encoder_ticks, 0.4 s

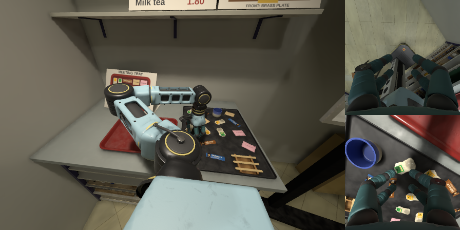R joints 98 34 87 129 86 86 78, -2 -528 874, 1 0 -100, 47 -88 1, 26, tips 19 -21 131, 19 21 131, -19 21 131, -19 -22 131. L joints 27 116 13 133 -44 101 -1, 265 289 1070, 0 0 -100, 71 -70 0, 40, tips 19 28 131, 19 -28 131, -19 -28 131, -19 28 131. Torso joints 600. Base. Head -83 37. Camera 62 -87 1315, 10 -79 -60, -99 -12 0
3158,2439,3036,3517,3028,3022,2940,26,19,-21,131,19,21,131,-19,21,131,-19,-22,131,2355,3370,2193,3559,1547,3193,2042,40,19,28,131,19,-28,131,-19,-28,131,-19,28,131,600,0,0,2048,1103,2467

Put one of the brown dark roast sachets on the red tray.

3172,2635,3070,3444,3062,2973,2949,26,19,-21,131,19,21,131,-19,21,131,-19,-22,131,2352,3372,2194,3559,1546,3192,2041,40,19,28,131,19,-28,131,-19,-28,132,-19,28,131,600,0,0,2048,1103,2467
